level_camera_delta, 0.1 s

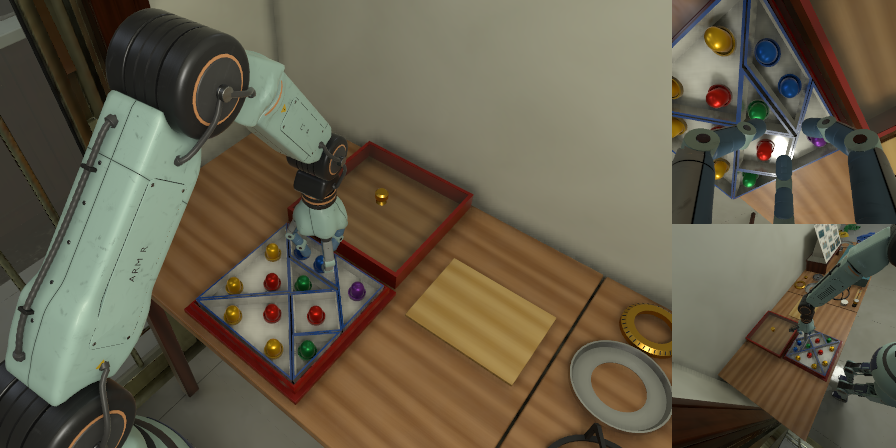R -36 811 646, 0 100 0, 97 0 -24, 42, tips 0 -29 146, 25 14 147, -25 14 147. Base. Camera 920, -1 75 66, 100 1 0

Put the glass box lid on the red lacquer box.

R532500558500503499501t500500500i501500500m500500500 B500500500
